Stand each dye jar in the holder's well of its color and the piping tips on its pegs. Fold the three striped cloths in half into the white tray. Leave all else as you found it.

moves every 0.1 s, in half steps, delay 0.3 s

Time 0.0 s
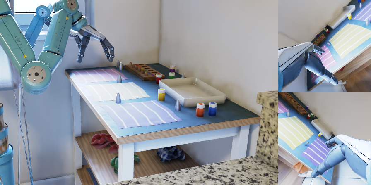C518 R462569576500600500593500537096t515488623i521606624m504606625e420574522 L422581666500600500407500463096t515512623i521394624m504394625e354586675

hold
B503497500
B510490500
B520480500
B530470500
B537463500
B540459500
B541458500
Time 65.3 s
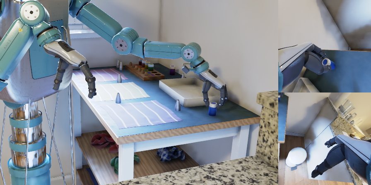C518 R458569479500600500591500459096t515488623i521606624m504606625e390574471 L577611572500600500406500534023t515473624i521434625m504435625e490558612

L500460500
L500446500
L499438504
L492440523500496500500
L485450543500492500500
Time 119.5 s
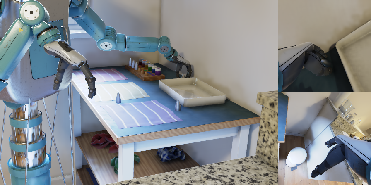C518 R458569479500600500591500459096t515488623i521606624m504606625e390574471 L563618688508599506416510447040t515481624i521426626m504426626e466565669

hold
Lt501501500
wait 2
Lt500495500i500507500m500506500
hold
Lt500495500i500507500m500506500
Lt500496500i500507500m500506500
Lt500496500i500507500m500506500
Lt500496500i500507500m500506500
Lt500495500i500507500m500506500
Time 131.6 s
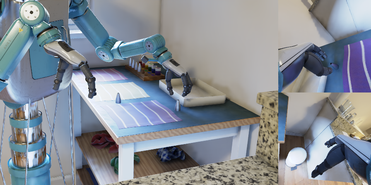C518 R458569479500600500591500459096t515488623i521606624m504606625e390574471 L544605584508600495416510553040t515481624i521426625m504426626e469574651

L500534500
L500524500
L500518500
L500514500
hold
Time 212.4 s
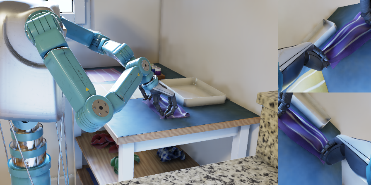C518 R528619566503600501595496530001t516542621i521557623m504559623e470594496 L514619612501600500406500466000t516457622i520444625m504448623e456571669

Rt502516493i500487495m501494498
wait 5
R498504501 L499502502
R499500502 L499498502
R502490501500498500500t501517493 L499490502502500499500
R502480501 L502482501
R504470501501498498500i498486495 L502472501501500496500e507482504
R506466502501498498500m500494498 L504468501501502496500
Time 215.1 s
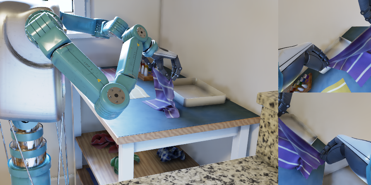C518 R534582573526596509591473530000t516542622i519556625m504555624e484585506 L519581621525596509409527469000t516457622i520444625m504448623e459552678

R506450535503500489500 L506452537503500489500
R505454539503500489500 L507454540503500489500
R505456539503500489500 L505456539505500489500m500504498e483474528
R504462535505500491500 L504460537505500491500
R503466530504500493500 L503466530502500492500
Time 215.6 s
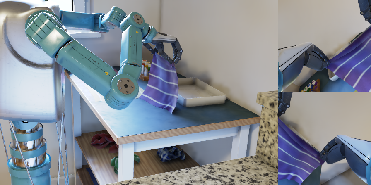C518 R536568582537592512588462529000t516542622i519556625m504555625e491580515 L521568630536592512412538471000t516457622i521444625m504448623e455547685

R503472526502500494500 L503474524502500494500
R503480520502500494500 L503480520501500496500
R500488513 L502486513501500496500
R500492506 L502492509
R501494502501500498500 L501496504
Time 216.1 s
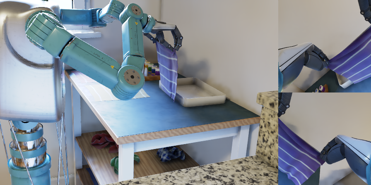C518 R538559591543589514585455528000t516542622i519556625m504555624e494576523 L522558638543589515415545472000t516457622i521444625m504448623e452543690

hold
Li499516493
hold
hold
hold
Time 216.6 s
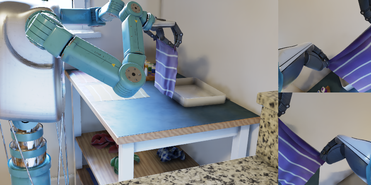C518 R538557592544588515584453527000t516542622i519557625m504555624e495575524 L523557640544589515416546472000t516457622i520445625m504448623e451542691

hold
hold
hold
hold
hold
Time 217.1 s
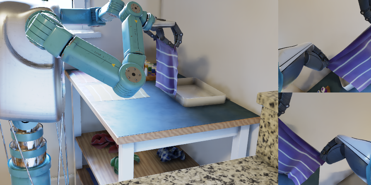C518 R538557592545588515584453527000t516542622i519557625m504555624e495575524 L523557640544589515416546472000t516456622i519445625m504449623e451542691

hold
hold
hold
hold
hold
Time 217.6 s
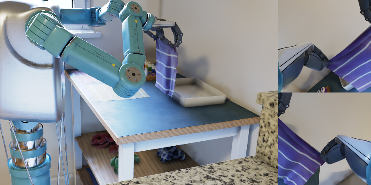C518 R538557592544588515584453527000t516542622i519557625m504555624e495575524 L523557640544589515416546472000t516456622i519445625m504449623e451542691

hold
hold
hold
hold
hold
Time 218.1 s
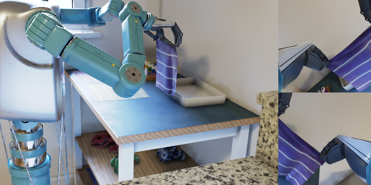C518 R538557592545588515584453527000t516542622i519557625m504555624e495575524 L523557640544589515416546472000t516456622i519445625m504449623e451542691

hold
hold
hold
hold
hold
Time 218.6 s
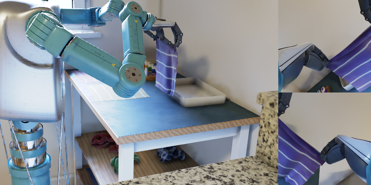C518 R538557592545588515584453527000t516542622i519557625m504555624e495575524 L523557640544589515416546472000t516456622i519445625m504449623e451542691

L501498502
R502500501 L503496503
R503500503 L504490507
R505498504 L505486510
R508498509 L507486512
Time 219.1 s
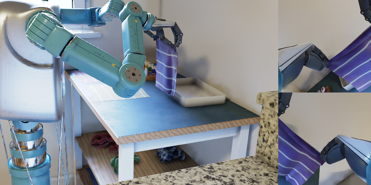C518 R538557592544588515584453527000t516542622i519557625m504555624e495575524 L523556640544589515416546472000t516456622i519445625m504449623e451542691

R513496512 L511486514501500498500
R518496516 L516486515
R523498520 L520488518
R527500521 L525494522
R532502520 L529498523
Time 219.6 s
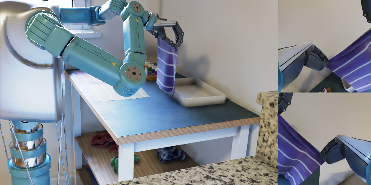C518 R540556594544588515584453527000t516542622i519556625m504555624e495574526 L524554642544589515416546473000t516456622i519445625m504449623e450541692

R532502520 L531502522e494496507
R532504520 L531504522
R530506519 L529504521
R528510517 L528510519498500499500
R522516511 L521516515
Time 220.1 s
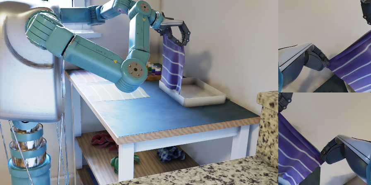C518 R548556600544588514584453527000t516542622i519556625m504555624e496572531 L532552647544588515416547473000t516457622i519445625m504449623e450540693

R513524506 L512524508
R505528504 L505526506
R504530501 L503528503
R504530501 L504528501
R504528499e497508489 L506528502
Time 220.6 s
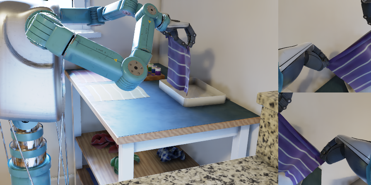C518 R553560603544588515584453527000t516542622i519556625m504555624e495573532 L537556651544588514416547472000t516457622i519445625m504449623e449543693

R510522501 L510524503
R518520503 L515520506501500498500
R521518506 L521518508
R521516508501500498500 L522516509501500498500
R523516507 L522514509
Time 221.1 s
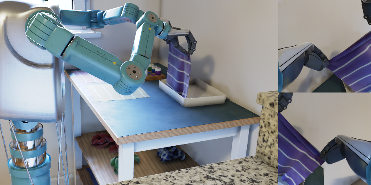C518 R555567604545588515584453527000t516542622i519556625m504555624e494575530 L539563651545588514416547472000t516457622i519445625m504449623e449547692

R523518507501500498500 L522516509501500498500e503500497
R523518507 L522516509
R523518507501500498500 L522516509501500498500
R523518507 L523518507501500498500
R521520506501500498500 L522520509501500496500
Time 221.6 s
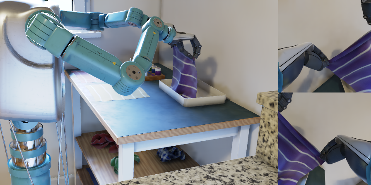C518 R560572606545588515584452527000t516542622i519557625m504555625e494576532 L545568653546588515417548473000t516457622i519445625m504449623e450548691

R521522506 L522520509
R523522507501500498500 L521522508
R523522507501500496500 L522522509502500499500
R523522507 L522522509503500497500
R523522507 L522522509501500496500
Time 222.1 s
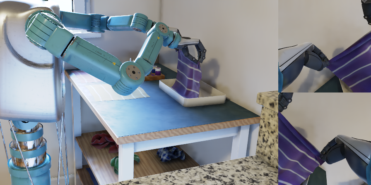C518 R566577608547587515583451527000t516542622i519557625m504555625e494576533 L551573655547587515418550473000t516457622i519445625m504449623e452551689

R523522507501500496500 L522522509
R523522507 L522522509501500498500
R523524507 L522522509
R523522507502500499500 L522522509501500496500
R523522507501500496500 L522522509
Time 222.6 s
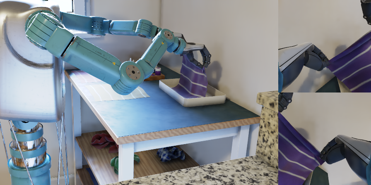C518 R572582609549586515582449527000t516542622i519557625m504555625e493576535 L556578657549586516418551473000t516457622i519445625m504449623e453553686

R523522507501500496500 L522522509501500496500
R522522509 L522520509
R523522507501500498500 L522522509
R523522507501500496500 L522522509501500498500e509502484
R521522506 L522522509501500496500
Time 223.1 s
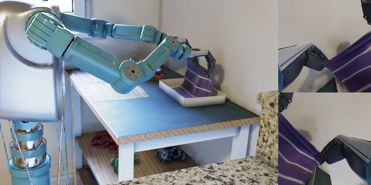C518 R578588611551585516581447526000t516542622i519557625m504555625e493576539 L563584659551584516420554474000t516457622i519445625m504449623e455557682

R521520506 L522518509
R519518506501500498500 L519520508
R515516505 L515514506501500498500
R510510503 L510510503
R506506502 L506504502
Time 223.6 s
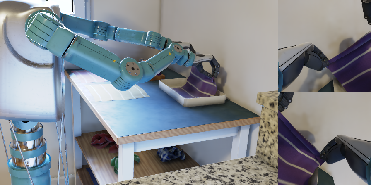C518 R584594613552584517580445526000t516542622i519557625m504555625e492574544 L569590661552584517421555474000t516457622i519445625m504449623e458558677

R504502501 L503502503
hold
hold
L500500500
hold
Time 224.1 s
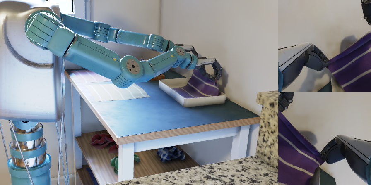C518 R586596614553583517579445526000t516542622i519557625m504555625e492573545 L571592662553583517421556475000t516457622i519445625m504449623e458559676

hold
R501502498 L498500499
R499502498 L494502498
R495504496 L490506497499500502500
R493504496499500502500 L487508496499500504500
R489506495499500504500 L481510492498500506500
R487508494499500504500 L478512491498500506500
R484510491498500506500 L478514489498500506500
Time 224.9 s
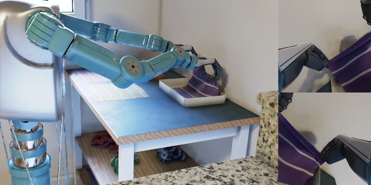C518 R585596614552583517579445526000t516542622i519557625m504555625e492574544 L569592661552584517420555474000t516457622i519445625m504449623e457559677

R482512490498500506500 L480512490498500506500
R480514490498500506500 L480512490498500506500
R480514490498500508500e499510481 L479514492498500506500
R480512490498500508500e501508482 L479516492498500506500e495500511
R482514490498500508500e498508485 L479516492498500506500
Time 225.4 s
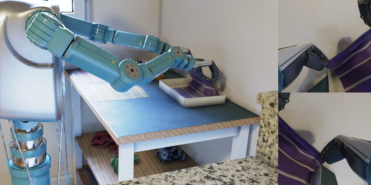C518 R581599612549586516582449527000t516542622i519557625m504555625e491578541 L564596659548586515418551473000t516457622i519445625m504449623e455561679

R482516490498500508500e495510488 L479514492498500506500
R482516490498500506500e495510488 L479516492498500506500
R483514493498500506500 L481516492498500506500
R487512494 L481516494498498506500
R491510495499500504500 L479516494498500506500
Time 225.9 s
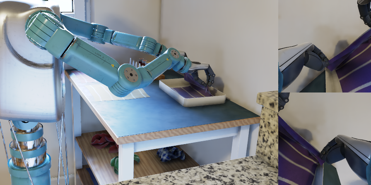C518 R576603609543589514585455528000t516542622i519556625m504555625e490580537 L558600656544589514416546473000t516457622i519445625m504449623e454562682

R493508496499500504500 L481516492498500506500
R491508495498500506500 L481516492498500506500
R487512494498500506500 L481518492498500506500
R487514494498500506500 L483518493498500506500
R488518492498500506500 L485518494498500506500
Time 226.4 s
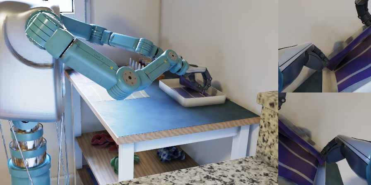C518 R573606608540591513586458528000t516542622i519556625m504555625e490582535 L553604654539591513414541472000t516457622i519445625m504449623e452563683

R489518495498500506500 L489518497498500506500
R490518497498500506500 L490518497498500506500
R494516498 L492518500
R497516497499500504500 L494518498499500504500
R497514497499500504500 L494518498499500504500
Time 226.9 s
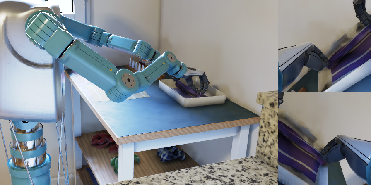C518 R569610606535593512588463529000t516542622i519556625m504555625e488583534 L549609652535593511412537471000t516457622i519445625m504449623e451565683

R498512499499500504500 L496516499499500504500
R498510499 L496512501499500504500
L498508501
hold
hold
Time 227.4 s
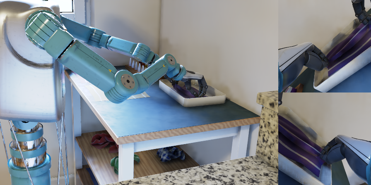C518 R568614606532594511590466529000t516542622i519556625m504555625e488584534 L547613652532594510410533471000t516456622i519445625m504449623e450567682

L500500500
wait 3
Rt501512495i501490496m501498498 Lt501489495i501510496m500499500
Rt500497500i502501499m500505500 Lt500504500i502498499m500491501
Rt499487502i502509501m500510501 Lt499515502i502490501m500486502
Rt499485502i501510501m500510501 Lt499517502i501489501m500487502
R499500502499500502500
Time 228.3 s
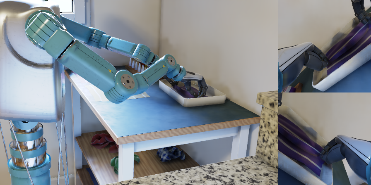C518 R568614606532594511590466529000t516542622i520557625m504557624e488584534 L547614652531595510410533471000t516457622i520443625m504446623e450567682

Lt500505501i500497500
Rt500499500
hold
hold
Rm500499500
hold
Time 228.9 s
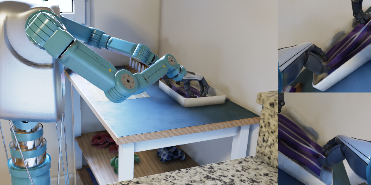C518 R568614606531595511590467529024t515527624i521567626m504566625e488584535 L547614652531595510410533471025t515473625i521433625m504433625e450567682

hold
R498496499 L498494499
R496490499t500499500m500501500 L498488499
R497482497 L496480499499500502500e504484507
R497476497498500501500 L496476499t500501500i500499500
R494472498 L494474498499500502500
R489472501498500501500t500499500i500501500m500501500 L492472500499500502500m500499500
R483470501499500504500 L487468502499500504500
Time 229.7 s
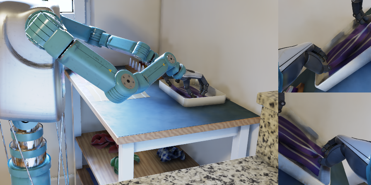C518 R567611606530595510590468529025t515527624i521567626m504567625e489583534 L546610652530595510410532471025t515473625i521433625m504433625e451565684

R477468501498500506500i500501500m500501500 L482466505498500506500t500501500i500499500m500499500
R468468503498500506500i500501500 L477468508498500508500
R463470506498500508500t500499500i500501500m500501500e504492499 L474468509498500508500t500501500i500499500m500499500
R460470507498500508500e506490502 L474470511498500508500
R460468507496500507500i500501500m500501500 L474470509498500508500t500501500i500499500m500499500
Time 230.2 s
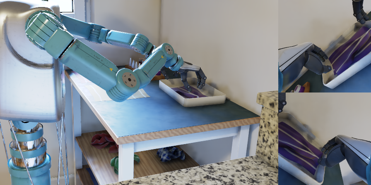C518 R562603606528596509591471530027t515526624i521568626m504568625e490582533 L542602652527596508409528470027t515474625i521432625m504432625e449561688

R462472508498500508500t500499500 L476472510498500508500
R467474505498500506500 L479476506498500506500
R478480504499500504500 L486482506499500504500
R487488502499500504500 L491490503
R493496502
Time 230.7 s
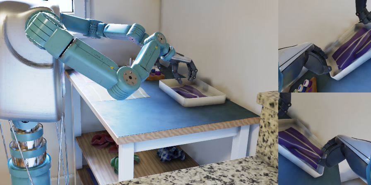C518 R552595607522597507593477530029t515525624i521569626m504569625e490581534 L536595655521598507407522470029t515475625i521431625m504431625e446556692

L500498500
R500500500
hold
hold
R504504499
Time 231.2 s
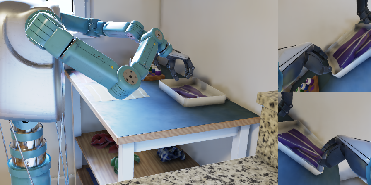C518 R550594608520598506593479530029t515525624i521569626m504569625e491580535 L534593655520598507407521470029t515475625i521431625m504431625e446556693

R511508499499500504500
R524514497498500508500
R534518498498500508500
R540522497497500510500
R545524497497500511500
R547526495497500511500
